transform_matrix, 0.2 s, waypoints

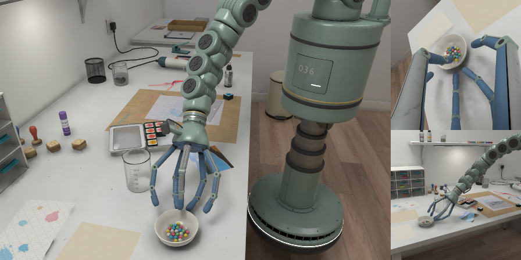R 772 6 36, 63 39 -68, -58 -35 -74, 29, tips 0 -20 192, 57 -18 192, 12 17 192, -12 17 192, -57 -18 192. Camera 1143 381 553, -64 -58 -51, -67 74 0
matrix: 0.523 -0.578 0.626 0.772 -0.852 -0.349 0.390 0.006 -0.007 -0.738 -0.675 0.036; gripper: 0.029; thumb: 0.000 -0.020 0.192; index: 0.057 -0.018 0.192; middle: 0.012 0.017 0.192; ring: -0.012 0.017 0.192; little: -0.057 -0.018 0.192

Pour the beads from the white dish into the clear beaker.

matrix: 0.521 -0.577 0.629 0.779 -0.854 -0.348 0.387 0.011 -0.005 -0.739 -0.674 0.026; thumb: 0.000 -0.020 0.191; index: 0.057 -0.019 0.192; little: -0.057 -0.019 0.192
